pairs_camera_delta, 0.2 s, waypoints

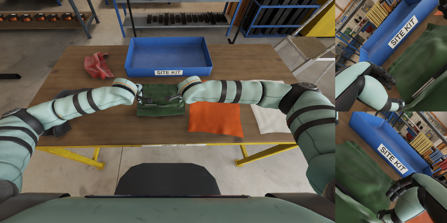R 56 -68 612, -6 49 87, 0 -87 49, 29, tips 13 18 105, 18 60 105, 3 60 105. L -126 -62 610, 2 48 88, 1 88 -48, 29, tips 13 -19 105, 18 -60 105, 3 -60 105. Base. Head 0 55. Camera 556, 0 -52 -86

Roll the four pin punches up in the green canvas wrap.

R: position x=+0 y=+15 z=-4 rotation rx=-1.6 ry=+0.4 rz=-0.3 grip=+1 thumb thumb_x=+0 thumb_y=+0 thumb_z=+0 index index_x=+0 index_y=+0 index_z=+0 | L: position x=-1 y=+16 z=-4 rotation rx=-1.5 ry=-0.5 rz=+0.2 grip=+1 thumb thumb_x=+0 thumb_y=+1 thumb_z=+0 index index_x=+0 index_y=-1 index_z=+0 middle middle_x=+0 middle_y=-1 middle_z=+0 | base forward=+0 left=+0 turn_left=+0.0
